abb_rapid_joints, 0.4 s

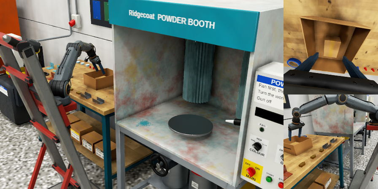R joints -40 60 48 -20 56 52, 754 510 991, 42 -2 -91, 5 100 0, 104. Torso joints 668. Camera -923 -1823 1923, 64 67 -38, 72 -69 0
MoveAbsJ [-40.3,59.6,47.6,-20.0,55.9,52.2], vmax, fine, tool0;
g_MoveTo 103.8;
Set_torso [668.2];

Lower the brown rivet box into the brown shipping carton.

MoveAbsJ [-41.3,54.4,50.1,-19.6,59.1,52.2], vmax, fine, tool0;
